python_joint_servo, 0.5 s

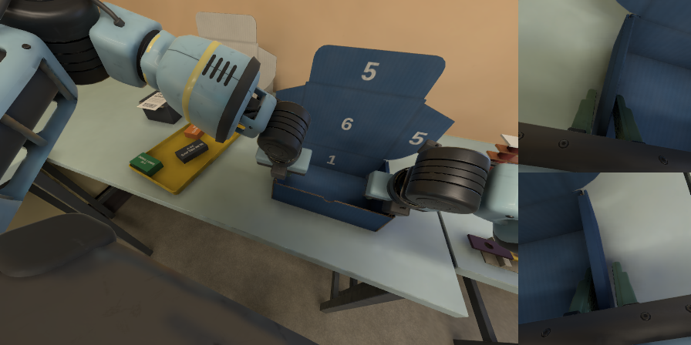R joints 130 39 -102 118 61 -78 83, 551 -151 25, 49 -2 -87, 1 -100 3, 22. L joints 148 22 -120 112 78 -65 96, 540 89 31, 42 4 -91, 6 -100 -2, 24. Torso joints 297. Base. Head 22 49. Camera 219 29 394, 61 24 -76, 37 -93 0
right.servo_j([2.274, 0.675, -1.778, 2.053, 1.062, -1.353, 1.451])
right.gripper.move(0.022)
left.servo_j([2.585, 0.379, -2.091, 1.949, 1.353, -1.133, 1.668])
left.gripper.move(0.024)
torso.move(0.297)
base.move(0.000, 0.000, 0.000)
head.move(0.382, 0.859)

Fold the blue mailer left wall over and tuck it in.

right.servo_j([2.268, 0.676, -1.787, 2.049, 1.045, -1.349, 1.454])
left.servo_j([2.558, 0.412, -2.139, 2.019, 1.165, -1.147, 1.783])
head.move(0.380, 0.858)
